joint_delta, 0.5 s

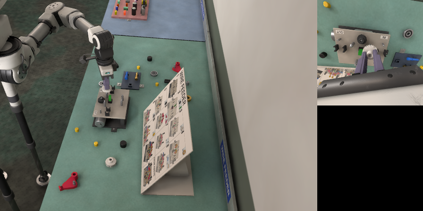R joints -79 97 75 129 75 96 109, 591 85 132, 1 0 -100, -34 94 -1, 16. Torso joints 570. Base. Camera 797 -944 1016, 2 72 -69, 100 4 7

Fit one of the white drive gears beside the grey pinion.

R503499510502506499497494
